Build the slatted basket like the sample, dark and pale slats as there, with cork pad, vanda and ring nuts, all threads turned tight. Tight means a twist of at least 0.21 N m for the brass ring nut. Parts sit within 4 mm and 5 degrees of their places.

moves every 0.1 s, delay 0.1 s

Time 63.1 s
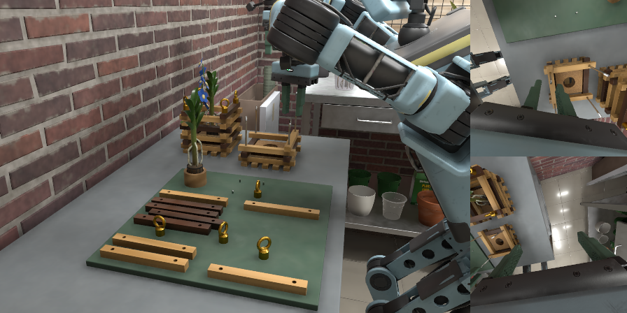C521 R531537594500600500529500596110e601506616 L537565499499600500425499566029e529508422

L487513439499531499497e507527439
L488522441499530500500e511531442
L489525442499529500500e517532444
L489525442499529500500e524530445
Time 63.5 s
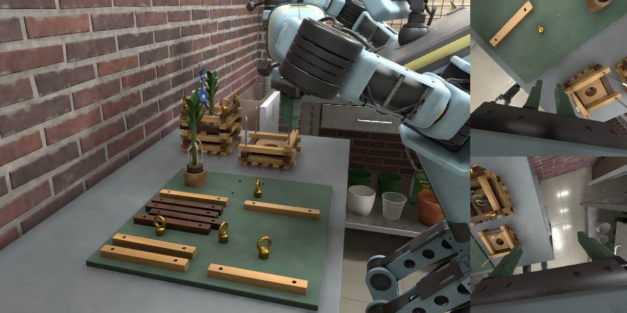C521 R531537594500600500529500596110e601506616 L532568474500600500464500593026e532519396

L489525442500529499500
L489525444499528500500
L489525447499527500500
L492525458499521500500
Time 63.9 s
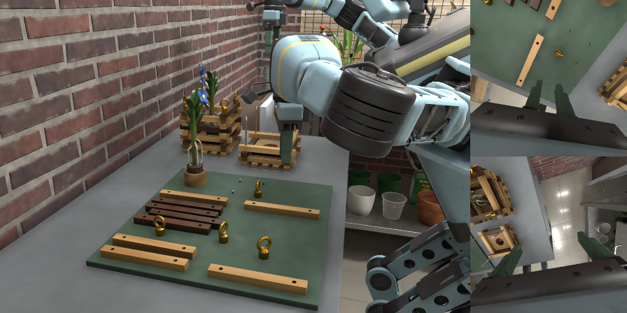C521 R531537594500600500529500596110e601506616 L527579448500600500506500600026e544532374

L496524477499512500500
L498517492500505500500
L499508498
hold
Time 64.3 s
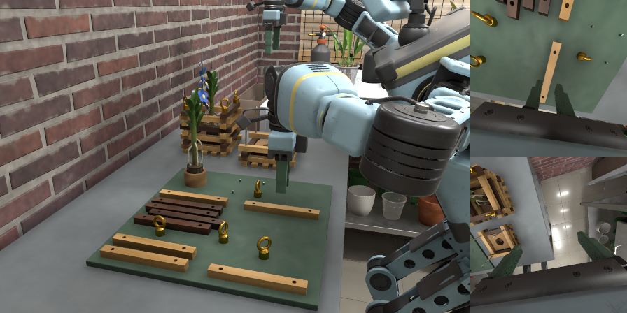C521 R531537594500600500529500596110e601506616 L525589436500600500527500596026e553539365

hold
hold
L499506501
L500513501499501500500
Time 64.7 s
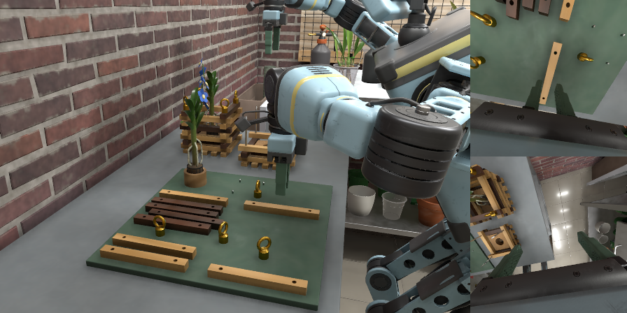C521 R531537594500600500529500596110e601506616 L525590436500600500527500596026e554540365

L500519500
L500521500e500503499
L500519500e500503499
L500514500e501503498
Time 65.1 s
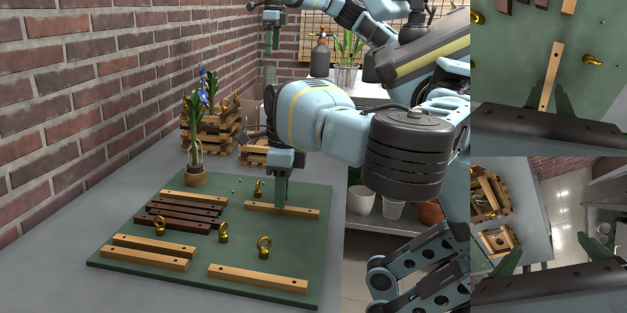C521 R531537594500600500529500596110e601506616 L525598436500600499528500596026e553541365

L500508500e500501498
hold
hold
L500499500500500500474
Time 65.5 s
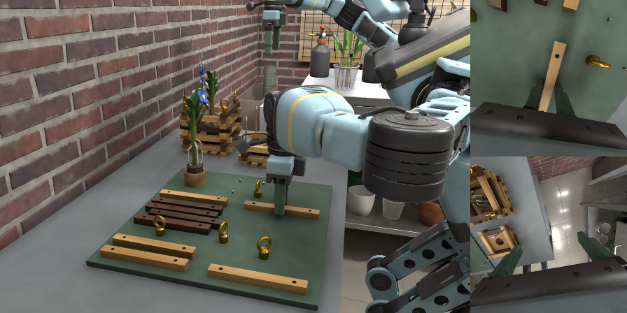C521 R531537594500600500529500596110e601506616 L525601436500600499528500596026e553542365

hold
L500500500
hold
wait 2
L500490500
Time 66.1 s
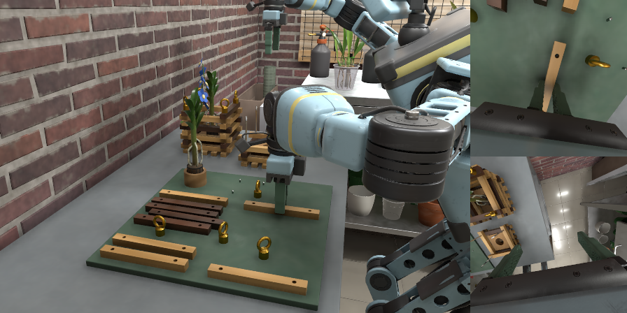C521 R531537594500600500529500596110e601506616 L525601436500600499528500596017e553542365

L500479502500499500500
L499468512500493500500
L498462524500486500500
L497460535500481500500
